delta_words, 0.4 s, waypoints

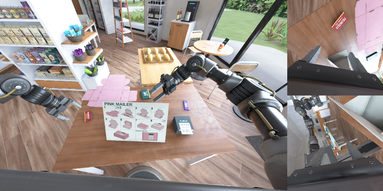R 54 369 338, -78 33 -53, 30 94 14, 72. L -457 528 341, 24 96 15, 55 -26 79, 90. Base. Camera 735, 0 73 68, 100 0 0

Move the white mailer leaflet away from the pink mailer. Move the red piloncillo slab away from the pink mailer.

R left 64 down 38 away 45 tipaway 31 ccw 26 tipright 5 close 12 L left 20 down 66 away 62 tipaway 5 cw 18 tipleft 18 B500500500
